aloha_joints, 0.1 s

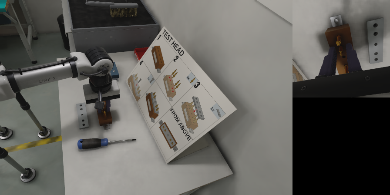R joints 75 99 -92 105 97 -86 -76, 696 -188 57, 1 -1 -100, -96 -28 0, 20. Torso joints 617. Camera 764 -583 617, 13 63 -77, 99 -5 13
[1.311, 1.721, -1.599, 1.840, 1.698, -1.503, -1.333, 0.19, 0.617]

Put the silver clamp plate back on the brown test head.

[1.312, 1.727, -1.589, 1.839, 1.707, -1.511, -1.334, 0.19, 0.617]
